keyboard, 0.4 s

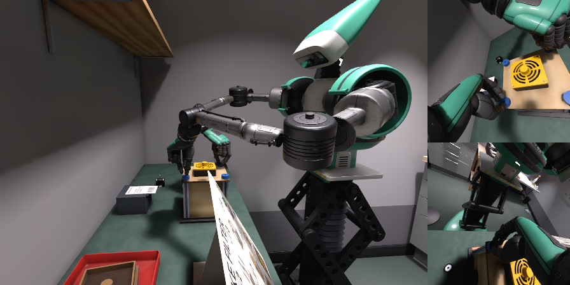R 31 265 902, 2 100 2, 89 -1 -46, 7, tips 15 33 125, 23 55 124, 6 56 124, -10 40 66, -21 39 60. L -99 256 750, 1 100 -1, 51 -1 -86, 8, tips 15 -35 124, 24 -58 126, 6 -59 125, -10 -40 66, -22 -39 59. Base. Camera 450, 0 21 98, 100 0 0

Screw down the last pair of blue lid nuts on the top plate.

R> s1 i1 e46 j1 z2 thumb 0 1 1 index 1 1 1 middle 0 2 2 L> f1 w1 q46
